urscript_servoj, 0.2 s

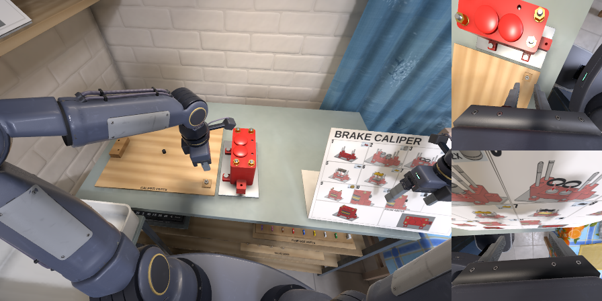R joints -32 18 -69 97 1 65 -42, 382 -420 967, 0 1 -100, 12 -99 -1, 92. L joints 21 13 44 113 -30 61 -33, 388 147 971, 11 -7 -99, -94 -34 -8, 29. Torso joints 452. Base. Head 12 50. Camera 47 15 1461, 62 13 -77, 20 -98 0
servoj([-0.5556, 0.3186, -1.2106, 1.6909, 0.0195, 1.1322, -0.7386]) # right
rq_move(42) # right
servoj([0.3622, 0.2184, 0.7744, 1.9767, -0.5158, 1.0709, -0.5767]) # left
rq_move(188) # left
set_torso([0.452])
set_base([0.000, 0.000, 0.0000])
set_head([0.2032, 0.8781])

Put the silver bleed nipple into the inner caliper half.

servoj([0.3578, 0.2172, 0.6904, 2.0538, -0.5373, 0.9522, -0.2783]) # left
set_base([0.000, 0.000, 0.0001])
